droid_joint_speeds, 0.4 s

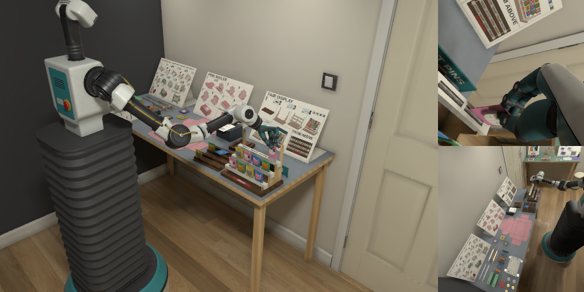R joints 30 37 68 14 -57 -15, 553 -607 1002, 2 -46 -89, 100 -6 6, 0, tips 15 40 124, 24 52 125, 7 52 125, -10 43 56, -22 42 51. Torso joints 445. Base. Camera -744 -1406 1798, 67 58 -47, 66 -76 0

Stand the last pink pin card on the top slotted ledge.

[-0.01, -0.02, -0.03, -0.02, 0.04, 0.00, 1.00, 0.000, 0.000, 0.000, 0.000, 0.000, 0.000, 0.000, 0.000, 0.000, 0.000, 0.000, 0.000, 0.000, 0.000, 0.000, 0.000, 0.000, 0.000, 0.000]
